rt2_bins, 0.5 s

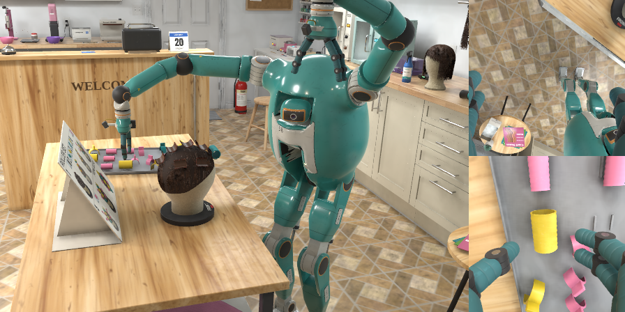R 537 -512 73, -2 -1 -100, -64 -77 2, 57, tips 0 -38 146, 12 36 147, -12 37 147. L 468 315 496, 0 0 -100, 0 -100 0, 126, tips 0 75 145, 12 -74 147, -12 -74 147. Base. Camera 1581 1047 722, -69 -64 -34, -68 73 2

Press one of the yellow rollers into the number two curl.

0 131 128 101 128 128 128 177 128 134 128 128 123 128 128 123 128 128 128 128 128 128 128 0 128 128 128 128 128 128 128 128 128 128 128 128
